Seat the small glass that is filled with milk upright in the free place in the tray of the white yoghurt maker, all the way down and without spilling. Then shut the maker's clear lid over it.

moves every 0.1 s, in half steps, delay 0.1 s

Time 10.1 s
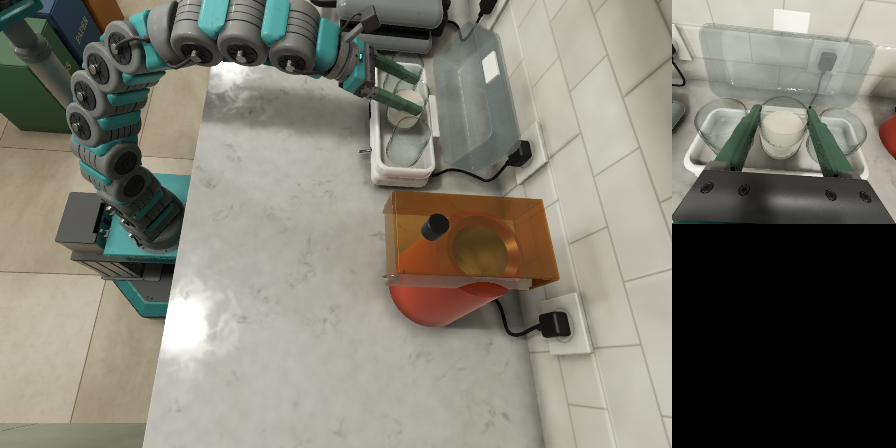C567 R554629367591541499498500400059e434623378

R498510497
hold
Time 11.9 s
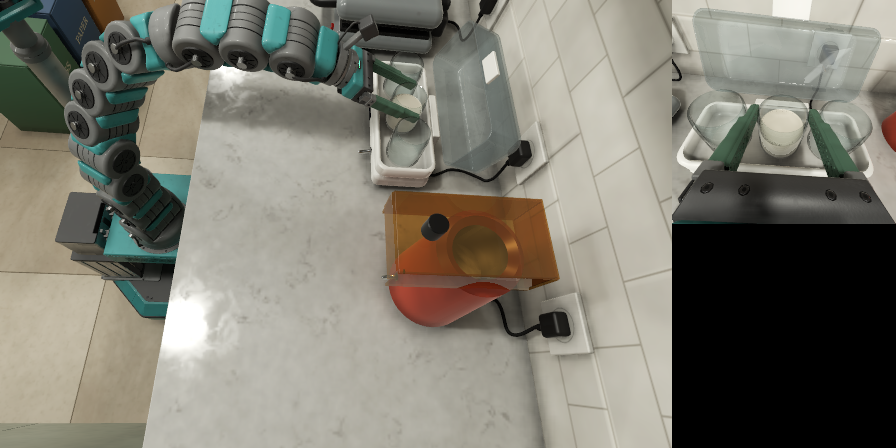C567 R553632367591542498498500400066e434623379

R496474498
R499456498500500493500
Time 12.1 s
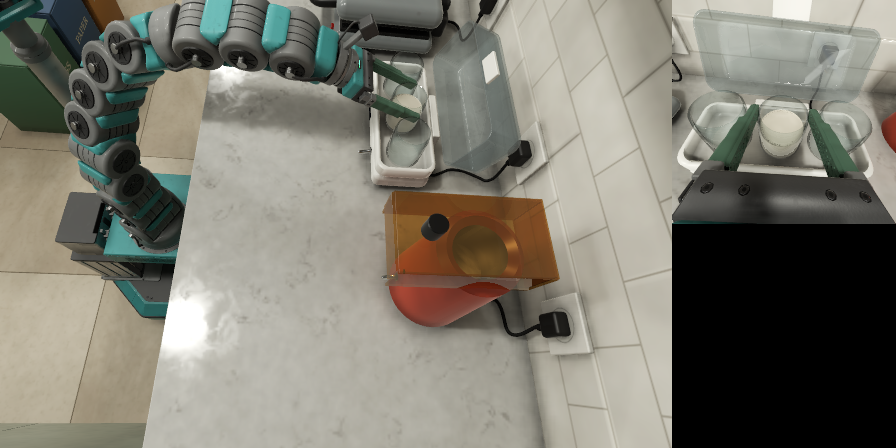C567 R553630367591541498498500400066e433623378

R506442499500500488500
R522440498501500478500
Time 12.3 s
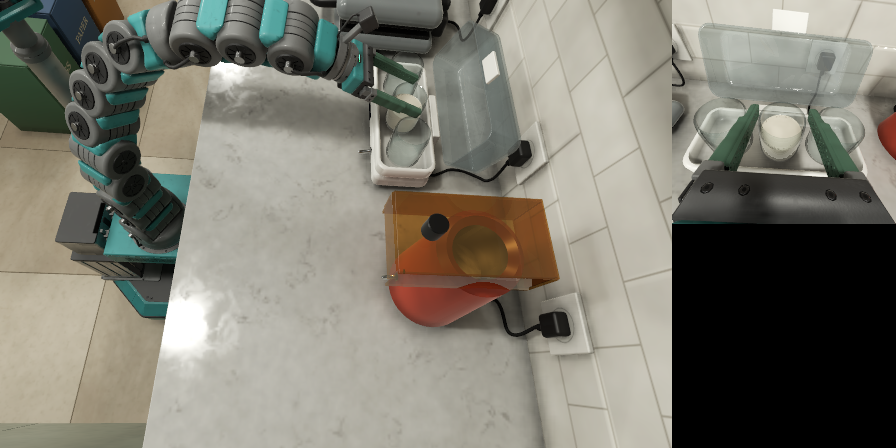C567 R554625367592538498498500400066e434622377

R540444497500500469500
R550452498500500465500
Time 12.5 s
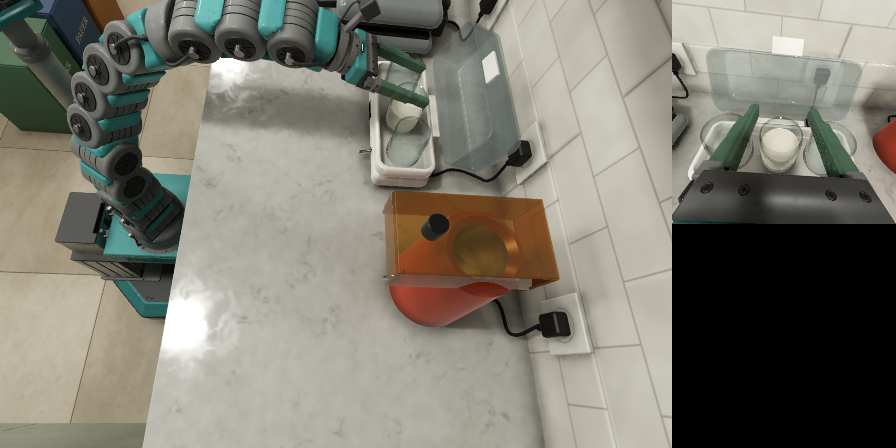C567 R557618367595530498498500400066e436622377

R556456499500500462500
R558460500499500463500
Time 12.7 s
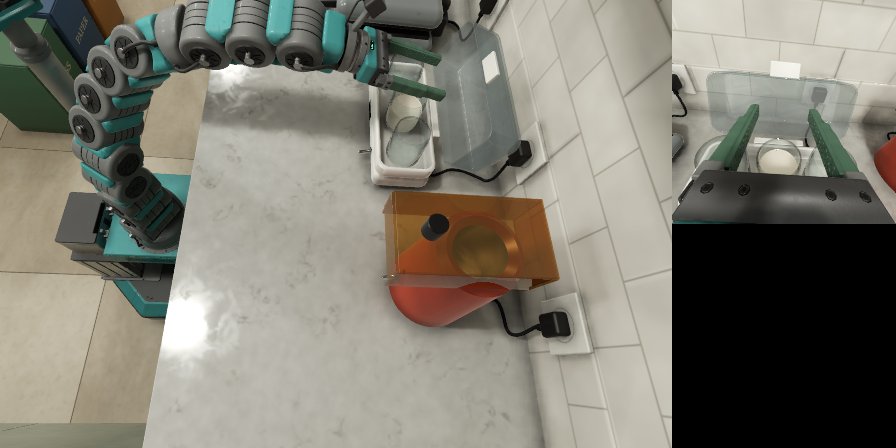C567 R565612366599515498498500400066e439624376

R557466498499500468500
R556478496500500477500
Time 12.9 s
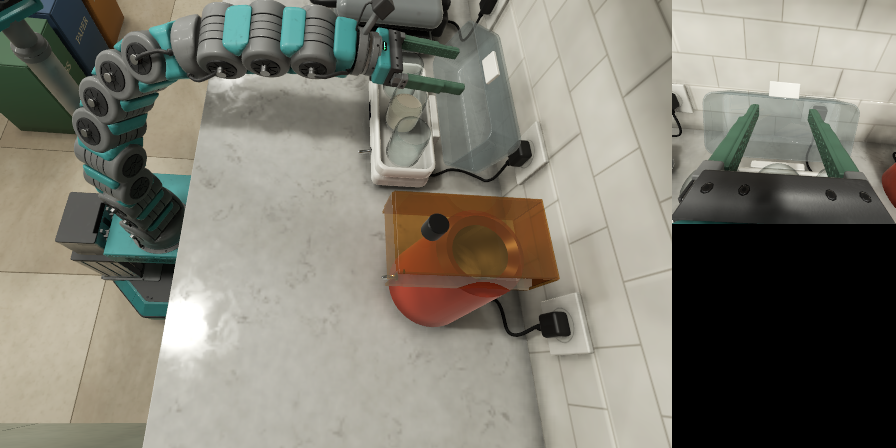C567 R569609367600506498498500400066e444626375

R552488496501500486500
R538490498
